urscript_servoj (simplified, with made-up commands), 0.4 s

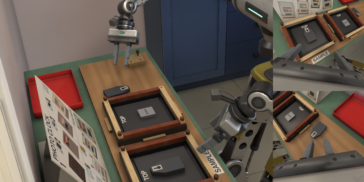R joints 96 83 -114 100 -62 43 -52, 451 -349 110, 38 49 -79, 80 -60 1, 31. L joints 10 73 -18 134 -109 56 3, 388 213 143, 45 -46 -76, -71 -71 0, 110. Torso joints 432. Base. Camera 872 1083 955, -26 -79 -55, -93 36 -8
right: servoj([1.6827, 1.4448, -1.9971, 1.7536, -1.0849, 0.7558, -0.9095])
right: rq_move(183)
left: servoj([0.1742, 1.2800, -0.3200, 2.3380, -1.8993, 0.9725, 0.0443])
left: rq_move(0)
set_torso([0.432])
set_base([0.000, 0.000, 0.0000])

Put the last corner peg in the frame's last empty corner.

right: servoj([1.6586, 1.7052, -1.9592, 1.7667, -1.0405, 0.8642, -1.0843])
left: servoj([0.1750, 1.2804, -0.3198, 2.3386, -1.8997, 0.9739, 0.0450])
set_base([0.000, 0.000, 0.0001])
